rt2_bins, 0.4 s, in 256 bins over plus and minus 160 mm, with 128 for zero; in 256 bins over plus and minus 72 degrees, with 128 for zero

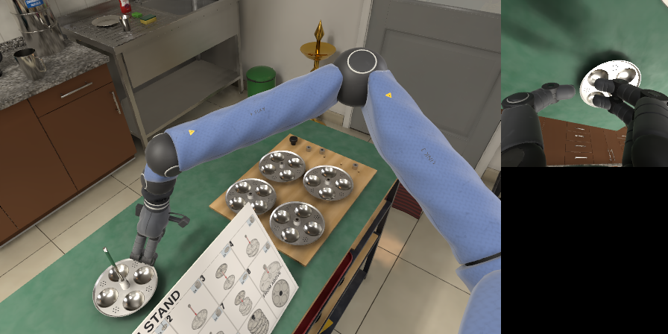R 797 169 96, 10 26 -96, -69 72 12, 28, tips 0 -26 159, 15 24 160, -15 25 160. Base. Camera 175 240 894, 62 -40 -68, -58 -81 -4

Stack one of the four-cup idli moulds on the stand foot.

0 123 52 132 125 127 107 208 128 128 128 128 128 128 128 128 128 128 128 128
